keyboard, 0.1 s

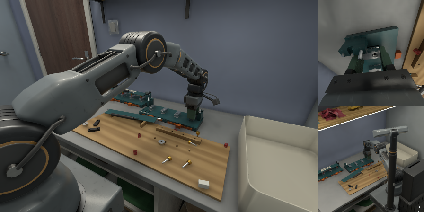R 172 326 629, 0 100 0, -51 0 -86, 44. Base. Camera 377, 0 41 91, 100 -1 0

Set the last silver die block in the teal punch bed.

> f3 x6
